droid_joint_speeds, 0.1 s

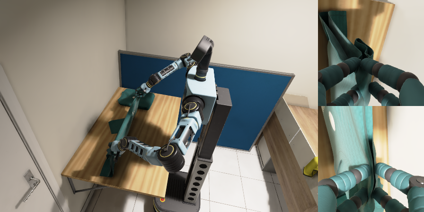R joints 45 79 -76 118 33 -39 67, 496 -311 296, 63 9 -77, 78 -10 62, 2, tips 17 -6 130, 19 12 131, -19 9 132, -19 -8 132. L joints 66 78 -98 114 -138 28 67, 506 295 296, 62 -23 -75, 79 17 60, 0, tips 18 -5 127, 19 -20 129, -19 -12 132, -19 4 132. Torso joints 933. Base. Camera 166 992 1259, 8 -78 -62, -98 -17 8

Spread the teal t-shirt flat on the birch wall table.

[-0.36, 0.08, -0.10, 0.10, -0.68, 0.15, 0.54, 1.00, 0.000, 0.000, 0.000, 0.000, 0.000, 0.000, 0.000, 0.000, 0.000, 0.000, 0.000, 0.000, -0.43, 0.08, 0.03, 0.10, -0.82, -0.12, 0.65, 1.00, 0.000, 0.000, 0.000, 0.000, 0.000, 0.000, 0.000, 0.000, 0.000, 0.000, 0.000, 0.000, 0.000, 0.000, 0.000, 0.00]
